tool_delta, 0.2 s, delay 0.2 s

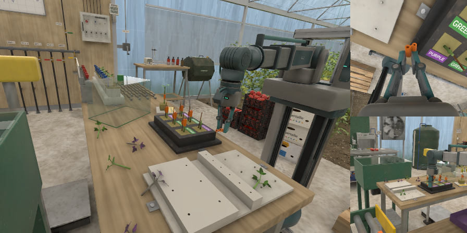R 183 241 569, 0 100 0, -85 0 53, 11. Camera 1174, 2 35 94, 100 -7 0

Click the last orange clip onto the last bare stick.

R485545510500500480497
